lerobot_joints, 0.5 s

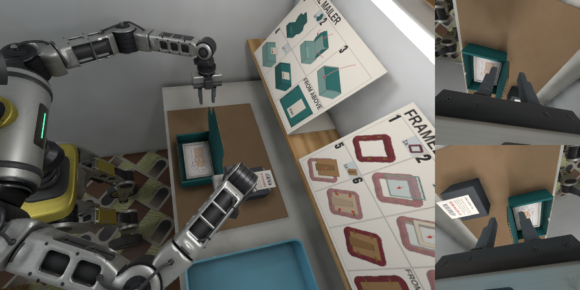R joints 81 37 -75 72 91 -87 -51, 553 -186 217, 3 26 -97, -100 7 -1, 42. L joints 82 30 -75 61 92 -88 -62, 575 175 217, 0 -26 -97, 100 -3 1, 41. Torso joints 450. Base. Camera 409 -361 865, 21 43 -88, 96 -26 10
{"right_j1.pos": 80.8, "right_j2.pos": 36.6, "right_j3.pos": -75.1, "right_j4.pos": 72.3, "right_j5.pos": 91.3, "right_j6.pos": -86.5, "right_j7.pos": -51.3, "right_grip.pos": 38, "left_j1.pos": 82.1, "left_j2.pos": 30.0, "left_j3.pos": -75.2, "left_j4.pos": 61.2, "left_j5.pos": 91.6, "left_j6.pos": -88.3, "left_j7.pos": -61.9, "left_grip.pos": 37, "t1.pos": 450.3, "forward.pos": 0.0, "left.pos": 0.0, "turn_left.pos": 0.0}

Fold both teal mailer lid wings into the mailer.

{"right_j1.pos": 79.1, "right_j2.pos": 33.0, "right_j3.pos": -75.9, "right_j4.pos": 71.6, "right_j5.pos": 89.2, "right_j6.pos": -84.2, "right_j7.pos": -49.8, "right_grip.pos": 20, "left_j1.pos": 80.4, "left_j2.pos": 25.8, "left_j3.pos": -75.6, "left_j4.pos": 58.4, "left_j5.pos": 90.4, "left_j6.pos": -86.5, "left_j7.pos": -63.3, "left_grip.pos": 20, "t1.pos": 450.3, "forward.pos": 0.0, "left.pos": 0.0, "turn_left.pos": 0.0}
